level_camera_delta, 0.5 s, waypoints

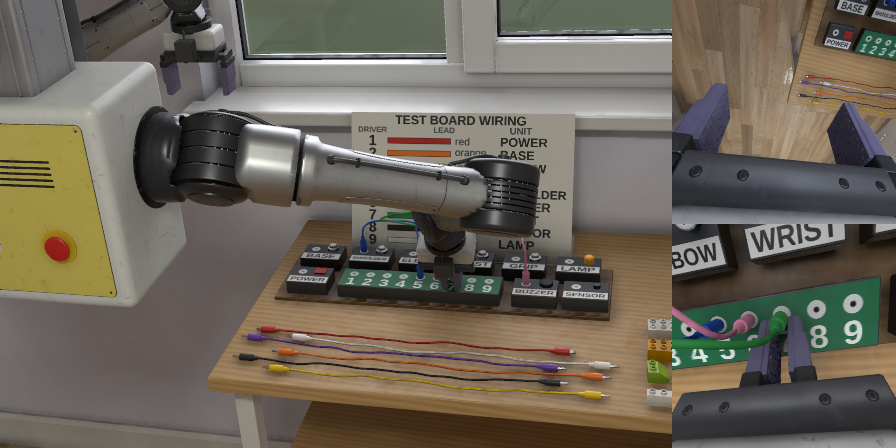R 120 921 1589, 11 91 39, 96 0 -27, 11. L -290 575 1724, 0 100 0, 96 0 -27, 94. Base. Camera 974, -4 45 89, 100 9 0

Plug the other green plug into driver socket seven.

R499505498498500500490 L500500500 B500500500
